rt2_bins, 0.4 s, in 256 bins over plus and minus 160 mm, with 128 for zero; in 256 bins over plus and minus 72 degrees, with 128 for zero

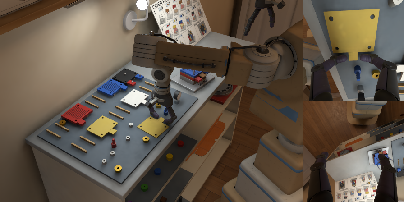R 387 -133 267, 0 0 -100, 0 100 0, 126, tips 0 -74 146, 0 74 147. L 357 360 8, 0 0 -100, 94 33 0, 29, tips 0 23 130, 0 -22 130. Base. Camera -452 896 871, 67 -41 -62, -52 -86 0

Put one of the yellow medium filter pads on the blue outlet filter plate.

0 128 128 128 128 128 128 0 128 128 128 128 128 128 128 128 128 128 128 128 224 128 125 128 128 133 128 128 128 128
